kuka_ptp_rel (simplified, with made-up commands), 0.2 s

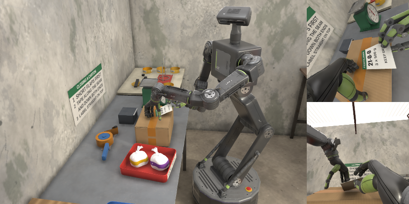R joints 6 18 -64 102 -96 -76 130, 425 -45 184, 96 17 -23, 29 -50 82, 14, tips 14 43 123, 26 70 127, 6 75 124, -10 43 56, -22 41 51. L joints 67 13 -68 65 76 -71 -29, 550 2 157, -5 17 -98, -26 95 18, 74, tips 15 -2 124, 21 -91 125, 4 -91 125, -12 -93 122, -28 -94 107. Torso joints 472. Base. Camera 955 1336 959, -25 -86 -45, -95 31 -5

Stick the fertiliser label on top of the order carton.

R: PTP_REL {A1 -0.97, A2 8.25, A3 -0.35, A4 7.19, A5 0.61, A6 4.16, A7 -3.92}
R: GRIP(14.3)
L: PTP_REL {A1 0.01, A2 -0.04, A3 0.00, A4 -0.07, A5 0.00, A6 0.00, A7 -0.03}
L: GRIP(76.5)
